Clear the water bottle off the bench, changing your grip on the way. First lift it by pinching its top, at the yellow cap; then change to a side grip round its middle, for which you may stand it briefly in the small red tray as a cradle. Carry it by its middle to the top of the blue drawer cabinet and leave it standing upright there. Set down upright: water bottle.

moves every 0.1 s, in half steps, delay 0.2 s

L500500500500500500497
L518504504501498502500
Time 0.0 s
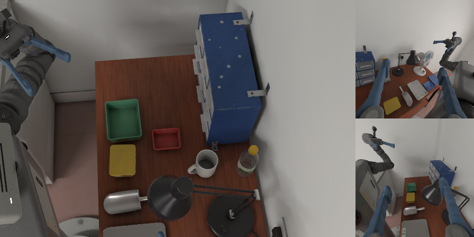C563 R477758305497524597599488506124e487823222 L423749408580519443444490418124e392814471

L545510510505494505492
L580514519506490508500
L607518525510486511496
L625520527510484511500e487494503
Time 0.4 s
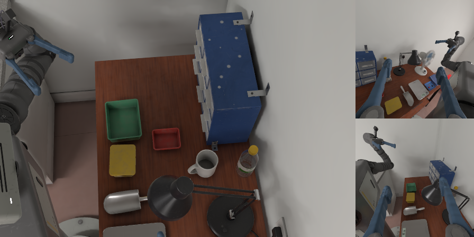C563 R477758305497524597599488506124e487823222 L430750409581522445446490417116e390814471

L632526523510484511496e495486505
L634530515510484511500e507484506
L632536508510484511496e513478505
L628542497510482511500
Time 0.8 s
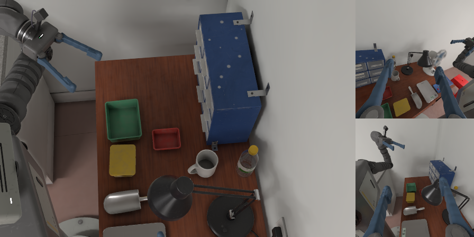C563 R477758305497524597599488506124e487823222 L449754413583530452453491412108e389813472

L623554486508484510496
L614566471508484510500
L604576461508484510494e554496490
L593584452507482512500e562496488
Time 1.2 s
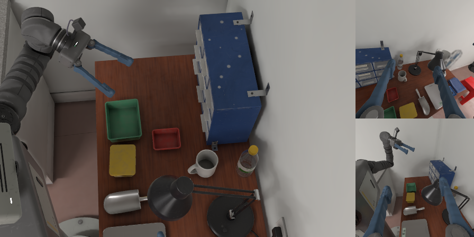C563 R477758305497524597599488506124e487823222 L473763412584540463462493408100e394809473

L586592448509482514494e568496483
L582596449508480516500e572494480
L583596454508480516495
L591588462508480518500
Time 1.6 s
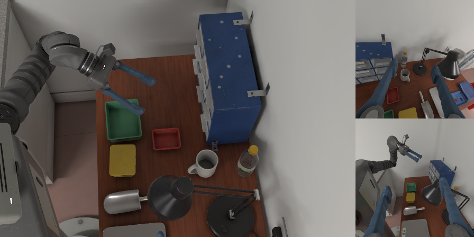C563 R477758305497524597599488506124e487823222 L487776405584547472471495404088e402808471

L603578471508482518496e583478470
L614570477506482518500e578458475
L619566483507482516495e571442478
L619564485505482515500e569434475
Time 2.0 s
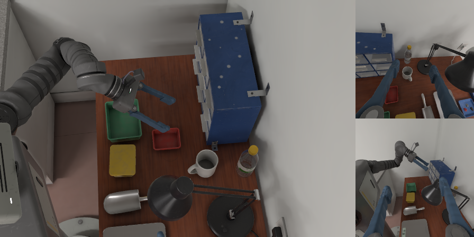C563 R477758305497524597599488506124e487823222 L506793398580559485484497401079e419804465

L618564487505484515496e568434471
L618566487505486515500e568436465
L616570488503486515497e570448457
L614572488501486513500e570466449
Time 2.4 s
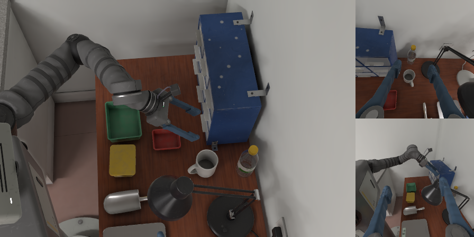C563 R477758305497524597599488506124e487823222 L526804396574567494494499400070e431793461

L611576489502488511500e567478444
L609578493502490509500e564496439
L604582494502492509497e559500440
L596578496501494506500e551508442
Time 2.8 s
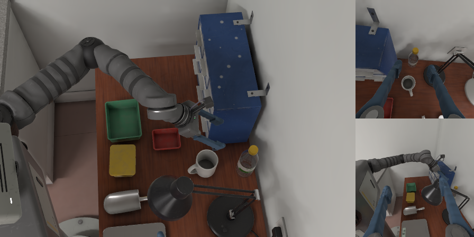C563 R477758305497524597599488506124e487823222 L545817394569572501501500400067e443788451

L585572497e543516448
L568562499500498500500
L553554500
L537538500
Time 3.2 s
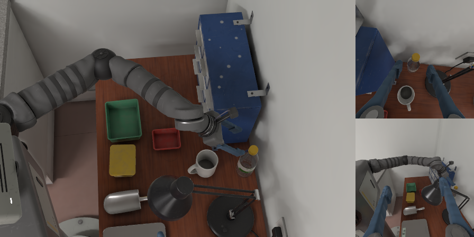C563 R477758305497524597599488506124e487823222 L559829394566575503504500400064e449789444

hold
hold
L500500498
hold
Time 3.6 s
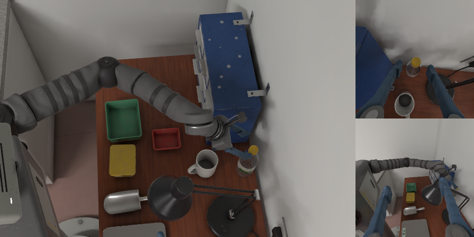C563 R477758305497524597599488506124e487823222 L565835394567575503504500400064e453793439

hold
L510512500
L527528498
L540544497
L544548498
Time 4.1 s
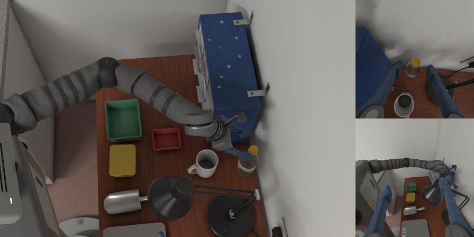C563 R477758305497524597599488506124e487823222 L567837394567575503504500400064e453795438

L539542499
L533534500
L521522499
L511512498
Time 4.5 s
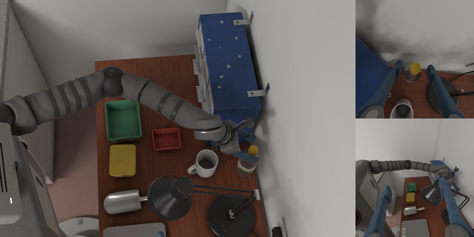C563 R477758305497524597599488506124e487823222 L573844394566575503504500400064e456798433

hold
L500502500500498500460
L500500500500500500460
L500500500500500500460
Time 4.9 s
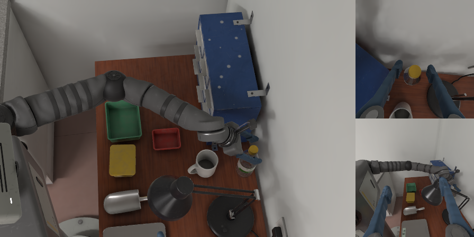C563 R477758305497524597599488506124e487823222 L575846393567575503504500400064e457799430

hold
L500500500500500500460
L500500500500500500465
hold
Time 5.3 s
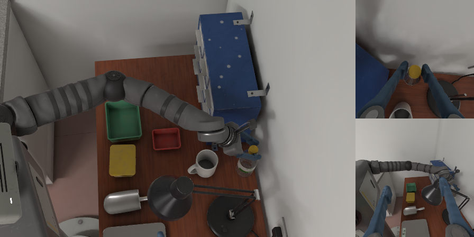C563 R477758305497524597599488506124e487823222 L575846393567575503504500400027e457799430

hold
hold
hold
hold
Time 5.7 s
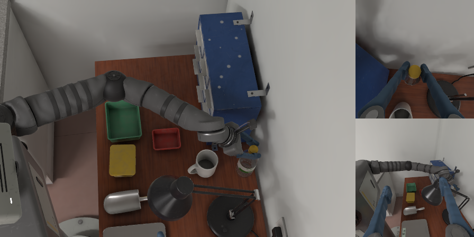C563 R477758305497524597599488506124e487823222 L575846393567575503504500400026e457799430

hold
L500470500
L500438500
L502398500
L498378500
L483372502
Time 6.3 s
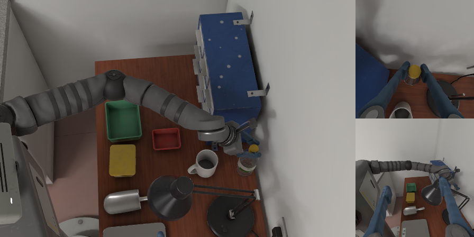C563 R477758305497524597599488506124e487823222 L575840393567575503504500400026e458795430

L460378505500502500500
L424408509500506500500
L394444512500510500500
L375476516500510500500
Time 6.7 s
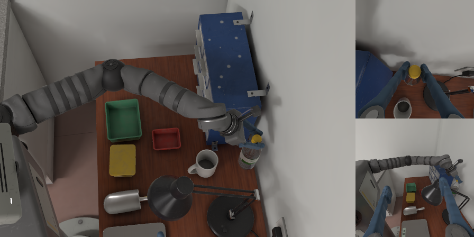C563 R477758305497524597599488506124e487823222 L573822394567574503504500400026e457785433

L366492518498510501500
L365498522500510502500
L366502528500512502500
L368502537500512502500
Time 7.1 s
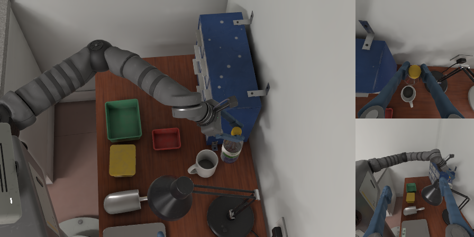C563 R477758305497524597599488506124e487823222 L551814396568574499498500400026e442782452

L370502546500512502500
L376502557500512502500
L382502567500512502500
L388506576500512502500
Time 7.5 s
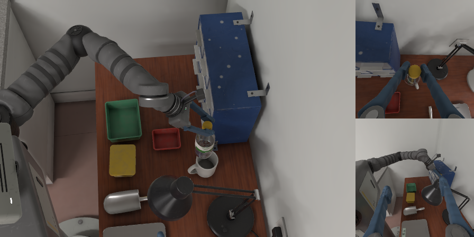C563 R477758305497524597599488506124e487823222 L528814403567574494491500400026e424784466

L395514580500510502500
L408536575500510502500
L426562563500508502500
L452582540
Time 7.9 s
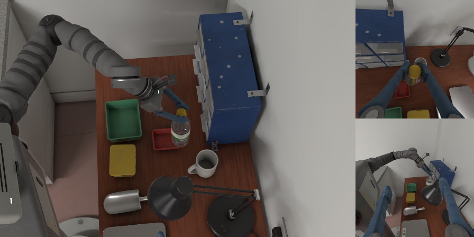C563 R477758305497524597599488506124e487823222 L509816415567574490485500401026e400786475

L472586522
L488576507
L495560503
L498536500
